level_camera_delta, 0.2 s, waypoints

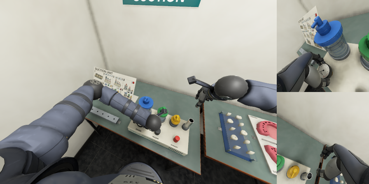R 317 390 297, 0 100 0, 52 0 86, 40, tips 15 19 124, 24 74 125, 6 74 126, -10 40 66, -22 39 60. L 16 588 275, 0 100 0, 59 0 -81, 47, tips 15 -15 124, 24 -77 125, 6 -77 125, -10 -43 56, -22 -42 51. Base. Camera 1472, 0 73 68, 100 0 0

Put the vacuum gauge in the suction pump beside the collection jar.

R500500500500500500499t500500500i501500500m500501500r500500500l500500500 L500505500500500500485t501485498i499508499m500507498r500500500l500500500 B500500500
